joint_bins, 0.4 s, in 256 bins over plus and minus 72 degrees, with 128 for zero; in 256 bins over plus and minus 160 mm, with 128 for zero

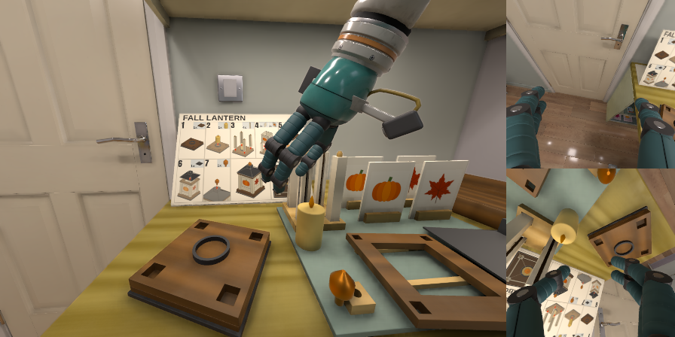R joints 94 63 -70 125 -102 66 131, 445 -56 147, 33 35 -88, -72 69 1, 59, tips 0 -39 146, 12 37 147, -12 38 147. L joints -7 71 73 138 -98 100 -53, 318 472 316, 75 15 -64, 21 -98 1, 126, tips 0 75 145, 12 -74 147, -12 -74 147. Torso joints 466. Base. Head 0 14. Camera 201 0 215, 97 0 -24, 0 -100 0

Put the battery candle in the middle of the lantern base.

120 137 125 127 122 121 123 137 128 123 128 128 133 128 128 132 128 128 128 128 128 128 128 128 255 128 128 128 128 128 128 128 128 128 128 128 128 128 128 128
